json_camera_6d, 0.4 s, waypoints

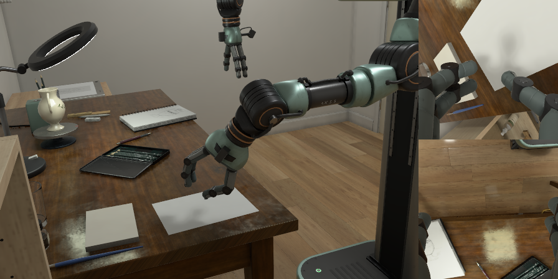R 85 -241 1433, 7 94 34, 31 30 -90, 126, tips 0 -75 146, 12 74 147, -12 74 147. L -21 97 876, -51 69 51, 76 64 -10, 26, tips 0 24 145, 12 -20 146, -12 -20 146. Camera 1220, -7 -94 -34
{"right": {"position": [0.085, -0.241, 1.433], "rotation": [0.948, -0.170, 0.271, 0.311, 0.301, -0.901], "gripper": 0.126, "thumb": [0.000, -0.075, 0.146], "index": [0.012, 0.074, 0.147], "middle": [-0.012, 0.074, 0.147]}, "left": {"position": [-0.021, 0.097, 0.876], "rotation": [0.395, -0.341, 0.853, 0.764, 0.637, -0.100], "gripper": 0.026, "thumb": [0.000, 0.024, 0.145], "index": [0.012, -0.020, 0.146], "middle": [-0.012, -0.020, 0.146]}}

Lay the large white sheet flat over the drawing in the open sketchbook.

{"right": {"position": [0.085, -0.241, 1.434], "rotation": [0.948, -0.169, 0.271, 0.311, 0.302, -0.901], "gripper": 0.126, "thumb": [0.000, -0.075, 0.146], "index": [0.012, 0.074, 0.147], "middle": [-0.012, 0.074, 0.147]}, "left": {"position": [-0.030, 0.107, 0.882], "rotation": [0.599, -0.311, 0.738, 0.639, 0.741, -0.207], "gripper": 0.030, "thumb": [0.000, 0.024, 0.146], "index": [0.012, -0.023, 0.146], "middle": [-0.012, -0.023, 0.146]}}
